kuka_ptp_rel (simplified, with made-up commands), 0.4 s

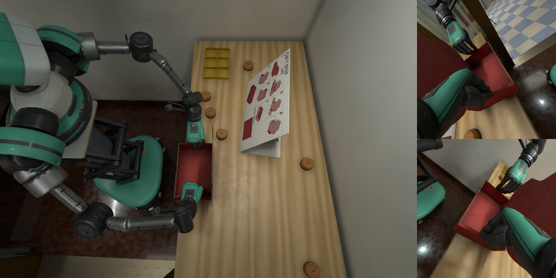R joints 42 37 -13 77 77 -98 -75, 520 -291 858, 2 0 -100, 8 100 0, 0, tips 14 39 125, 21 48 125, 4 48 124, -13 47 122, -28 49 109. L joints 83 20 -87 72 104 -55 -46, 528 -58 859, 0 -2 -100, -1 100 -2, 0, tips 13 -46 122, 21 -48 125, 3 -48 124, -13 -50 122, -27 -52 109. Torso joints 241. Base. Camera 622 -431 1758, -3 40 -92, 100 -1 -3

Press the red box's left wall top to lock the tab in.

R: PTP_REL {A1 -0.34, A2 -0.17, A3 -0.15, A4 -0.86, A5 -0.23, A6 0.60, A7 -0.93}
L: PTP_REL {A1 -0.59, A2 -0.46, A3 0.00, A4 -0.94, A5 -0.08, A6 0.19, A7 -0.68}
L: GRIP(0.1)
L: SET_thumb({thumb_x 0.4, thumb_y -1.1, thumb_z -0.9})
L: SET_index({index_x 0.2, index_y -0.6, index_z 0.3})
L: SET_middle({middle_x -0.1, middle_y 0.5, middle_z 0.5})
L: SET_ring({ring_x 0.0, ring_y -0.1, ring_z -0.6})
L: SET_little({little_x -0.4, little_y -1.2, little_z 0.0})
